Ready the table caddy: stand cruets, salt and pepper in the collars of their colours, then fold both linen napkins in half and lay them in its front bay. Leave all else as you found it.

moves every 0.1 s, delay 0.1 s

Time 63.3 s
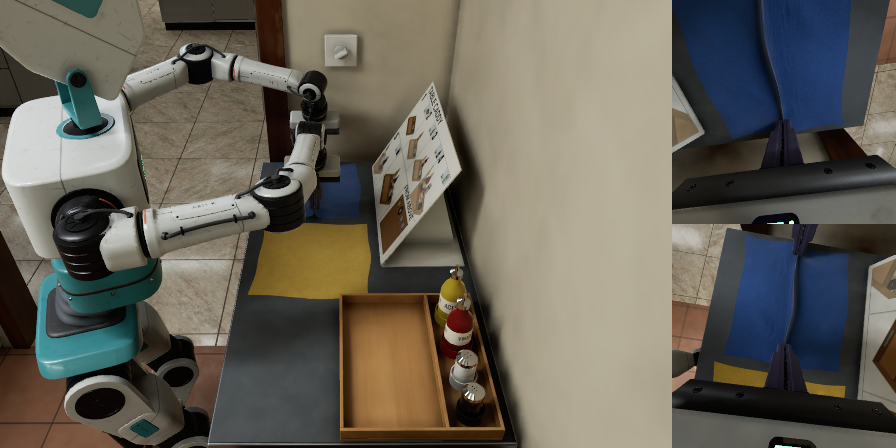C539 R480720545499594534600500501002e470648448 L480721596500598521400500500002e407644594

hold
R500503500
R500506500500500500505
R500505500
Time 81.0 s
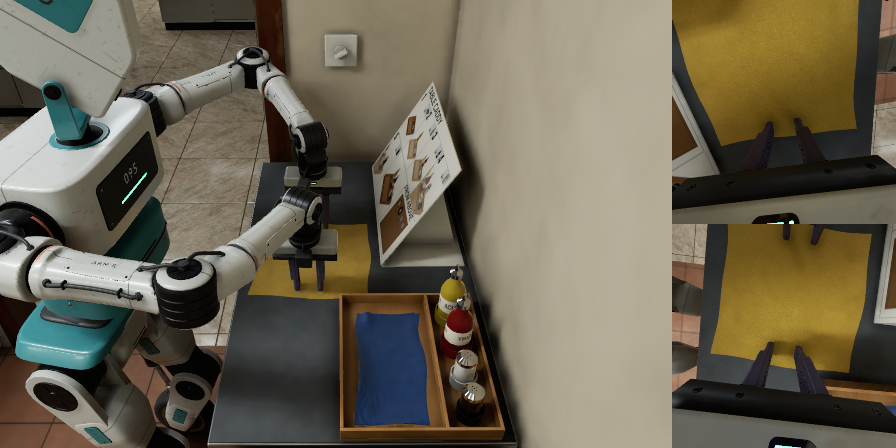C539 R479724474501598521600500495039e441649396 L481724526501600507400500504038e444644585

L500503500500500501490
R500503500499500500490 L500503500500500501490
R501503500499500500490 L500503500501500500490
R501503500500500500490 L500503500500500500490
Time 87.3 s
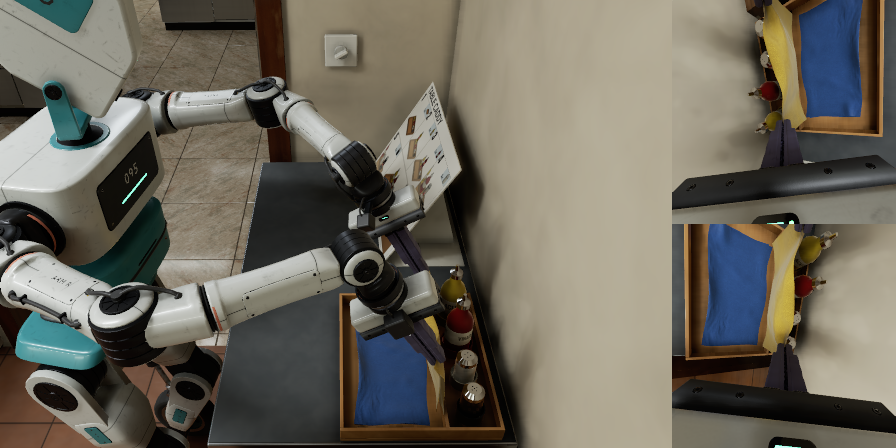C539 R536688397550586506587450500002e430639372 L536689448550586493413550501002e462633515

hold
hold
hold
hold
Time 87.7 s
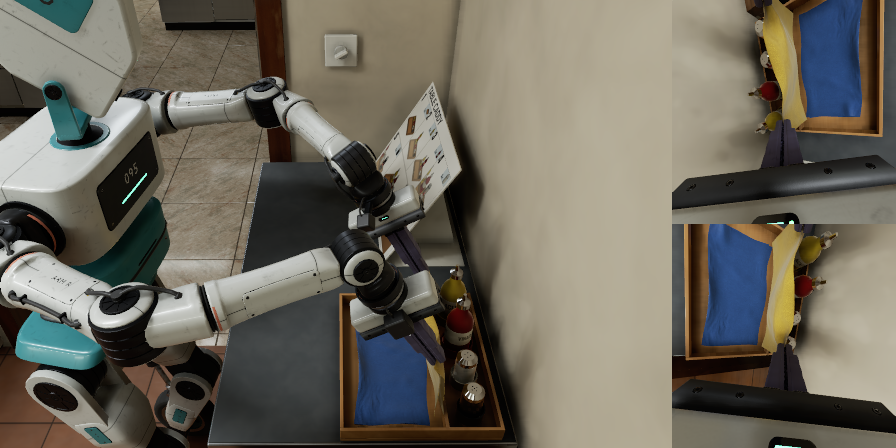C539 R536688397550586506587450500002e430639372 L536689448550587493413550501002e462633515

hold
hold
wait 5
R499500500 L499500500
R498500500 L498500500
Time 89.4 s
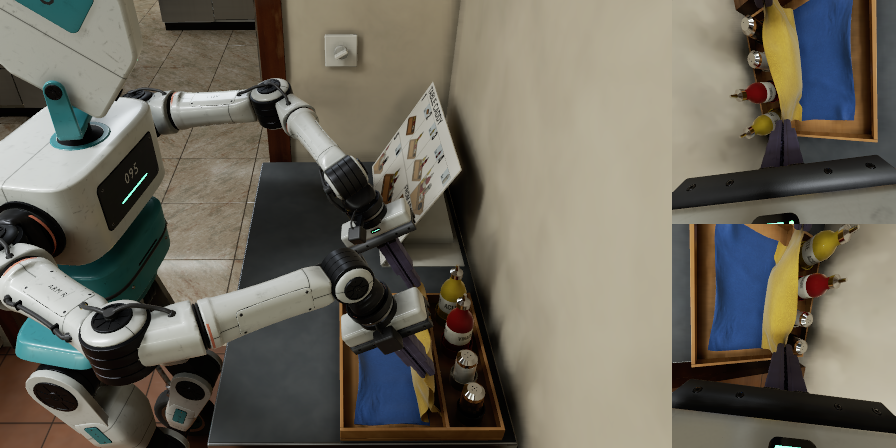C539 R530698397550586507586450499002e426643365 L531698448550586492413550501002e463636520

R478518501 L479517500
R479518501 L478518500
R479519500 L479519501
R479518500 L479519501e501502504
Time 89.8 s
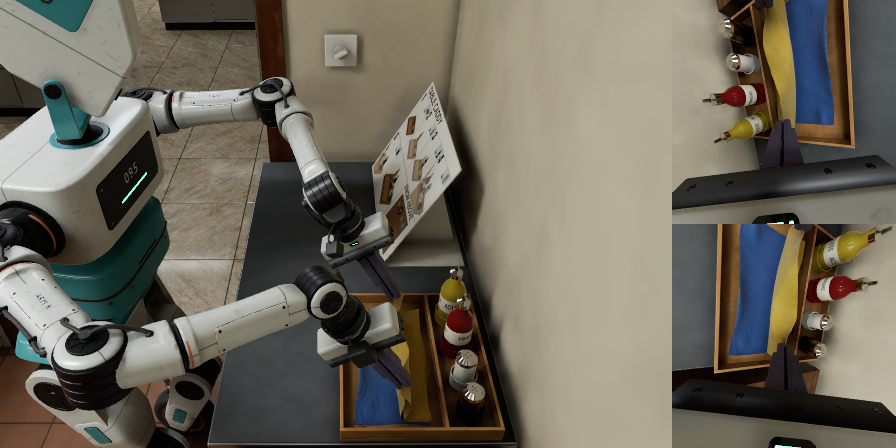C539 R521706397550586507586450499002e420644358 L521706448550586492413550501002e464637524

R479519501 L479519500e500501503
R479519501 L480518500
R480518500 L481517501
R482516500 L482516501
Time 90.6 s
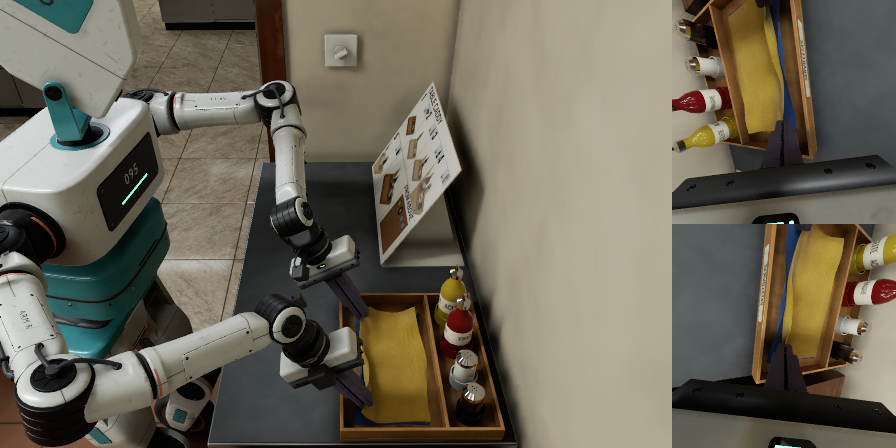C539 R507718397550586507586450499002e412649351 L508718448550586492413550501002e464640525

hold
R501500500
hold
R500500500500500500516 L500500500500500500516
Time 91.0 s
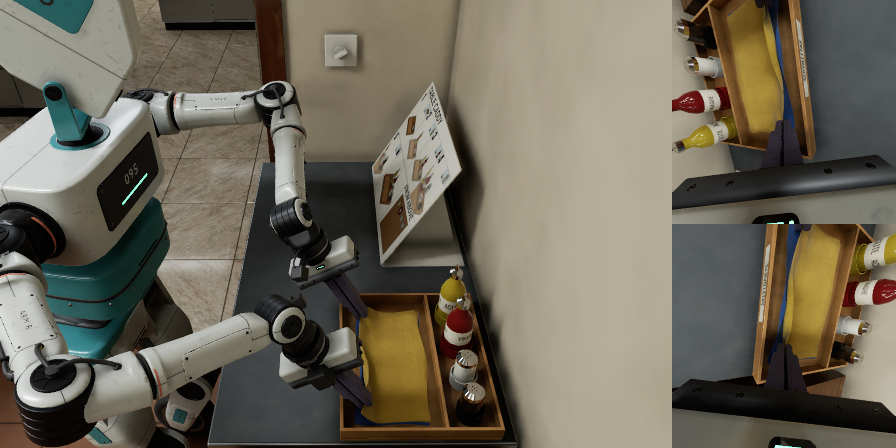C539 R508718397550586507587450499002e412649351 L508718448550587492413550501002e464640525

hold
R500500500
hold
hold
hold
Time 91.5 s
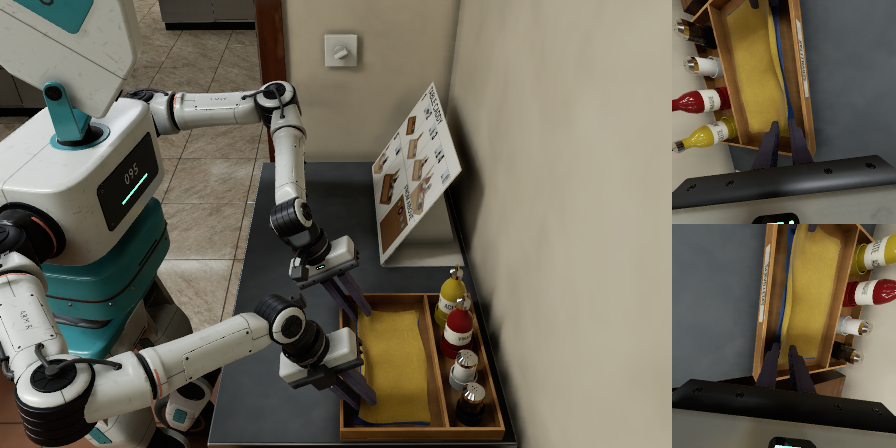C539 R508718397550586507587450499018e412649351 L508718448550587492413550501018e464640525

L500499500
R498497500 L498496500
R496493500 L496493500
R492486500 L493487500
R489480500 L490480500
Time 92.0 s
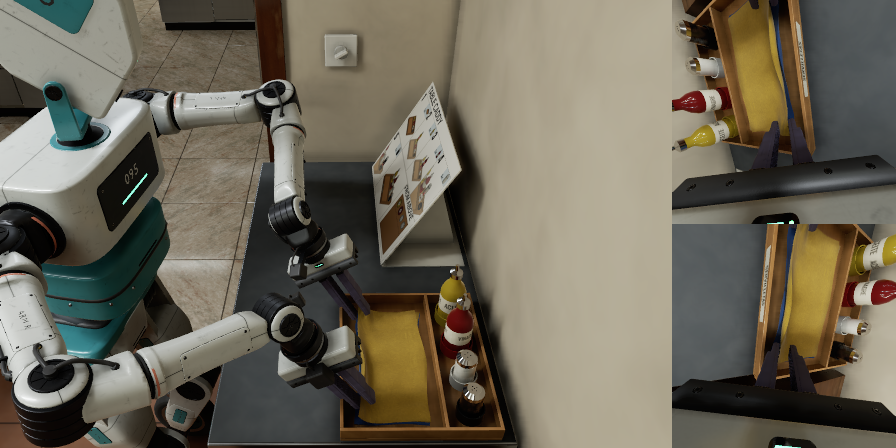C539 R506716397550586507587450499018e410648350 L506716448550587492413550501018e464638526

R488472500e490485494 L487472500
R487465500 L487466500
R484461500 L485461500
R482460501500500500540 L482459500500500500540
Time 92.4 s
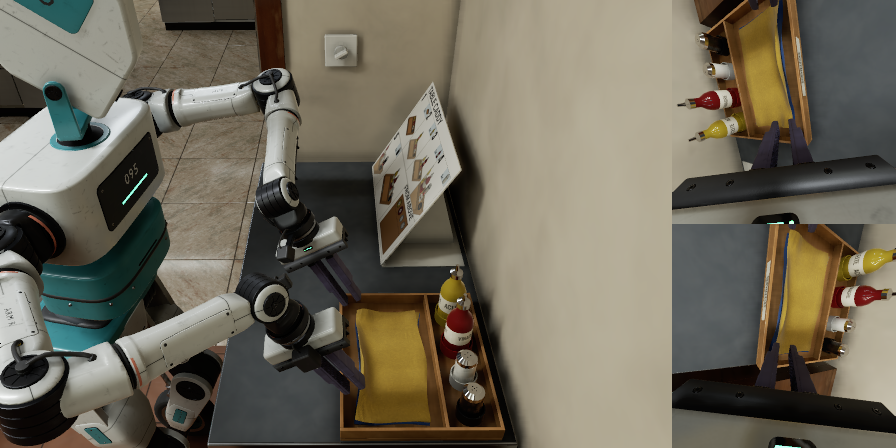C539 R501702397550586507586450499018e406641347 L501702448550586492413550501018e463630527

R480462500500500500540 L479461501500500500540
R479466500500500501540 L479466501501500500540
R484475500500500501540 L484476500501500500540
R490486500500500500540 L490486499500500500540
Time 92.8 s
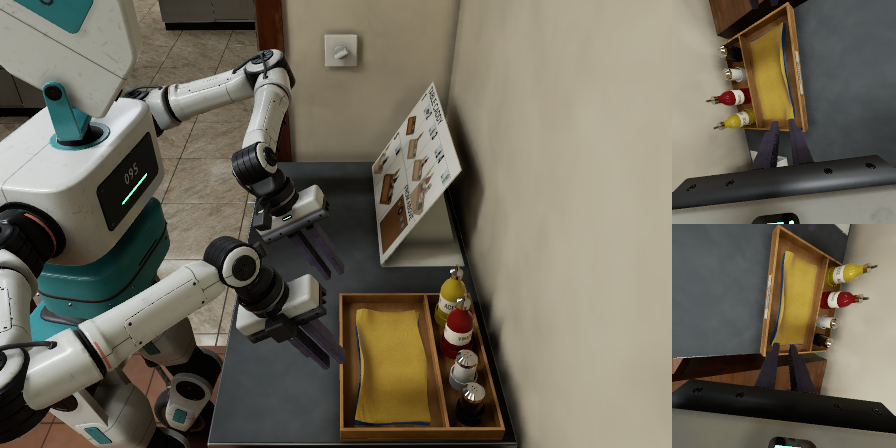C539 R492686397550586507586450499028e400637345 L492686448550586492414550501038e460622528

R496494500500500500540 L496494500500500501540
R499498500500500500532 L499498500500499501532
L500500500500499500500
hold
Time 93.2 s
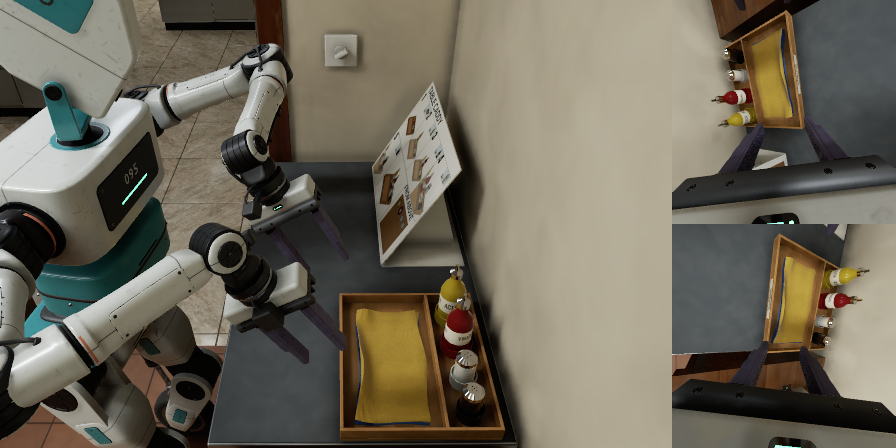C539 R490684397550586507586450499076e399636345 L490684448549587492413550500090e460621528

hold
hold
hold
hold
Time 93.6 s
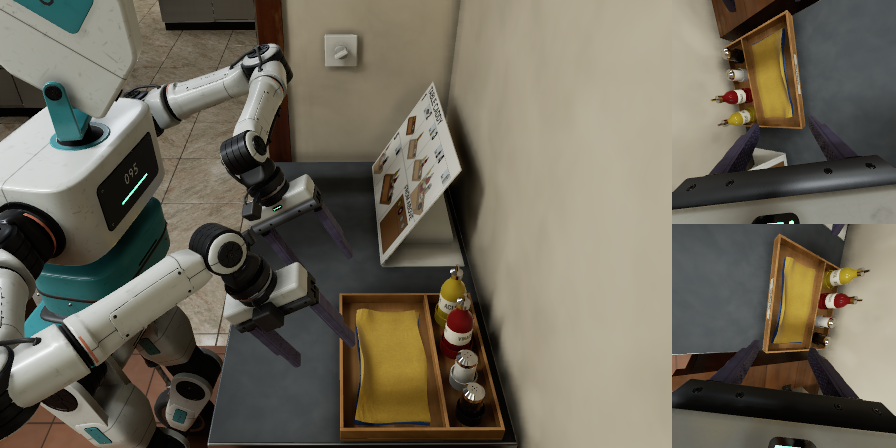C539 R490684397550586507586450499090e399636345 L490684448550586492413550501090e460621528

hold
hold
hold
hold
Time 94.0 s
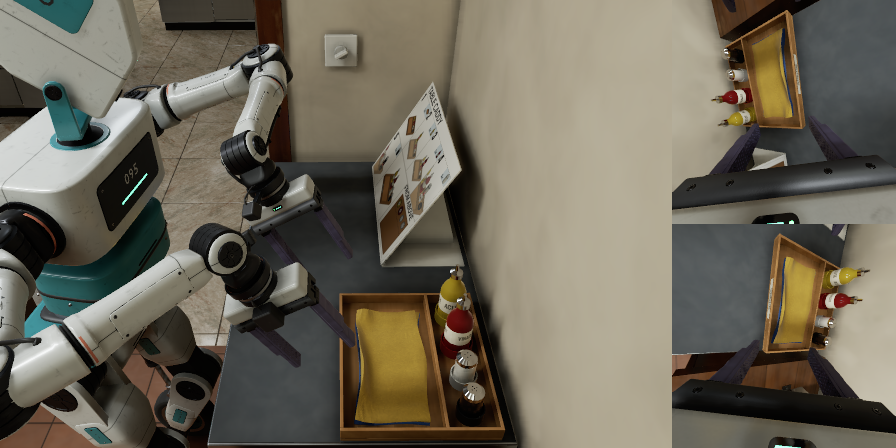C539 R490684397550586507586450499090e399636345 L490684448550586492413550501090e460621528

hold
hold
hold
hold
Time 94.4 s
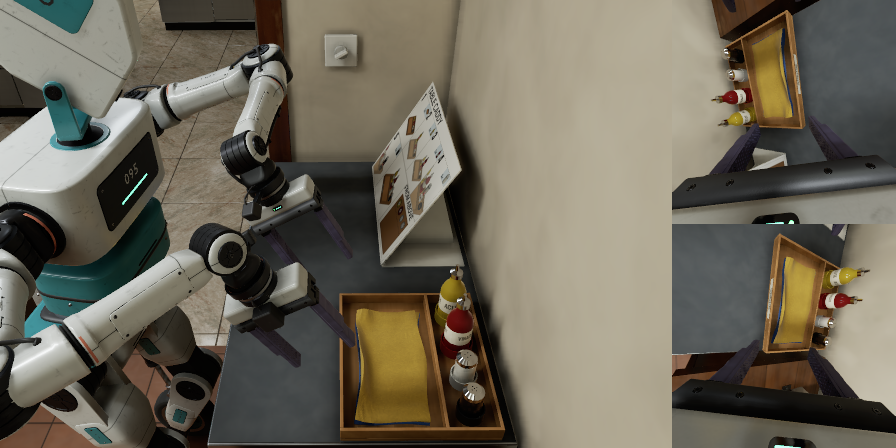C539 R490684397550586507586450499090e399636345 L490684448550586492413550501090e460621528

done
